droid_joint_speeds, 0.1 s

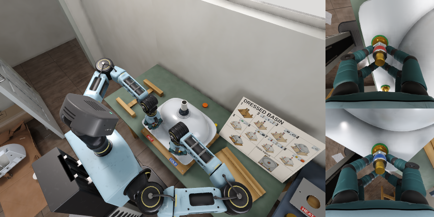R joints 85 48 -87 134 -94 91 -38, 325 -119 163, 0 0 -100, 57 -82 0, 21, tips 18 -18 131, 19 19 131, -19 5 127, -19 -6 127. L joints 106 39 -108 129 -85 77 80, 339 94 162, 0 0 -100, 99 -13 0, 21, tips 19 19 131, 19 -19 131, -19 -6 126, -19 6 127. Torso joints 667. Base. Camera 86 -344 1013, 35 47 -81, 73 -68 -7

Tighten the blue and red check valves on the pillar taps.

[0.03, -0.18, -0.03, -0.06, 0.01, -0.01, 2.30, 0.95, -0.001, -0.012, 0.012, 0.000, 0.020, 0.010, 0.000, 0.021, 0.012, 0.000, -0.021, 0.012, -0.06, 0.13, 0.04, 0.12, -0.06, 0.06, -2.05, 0.94, 0.000, 0.010, 0.010, 0.000, -0.020, 0.010, 0.000, -0.022, 0.012, 0.000, 0.011, 0.012, -0.001, 0.000, 0.000, 0.00]
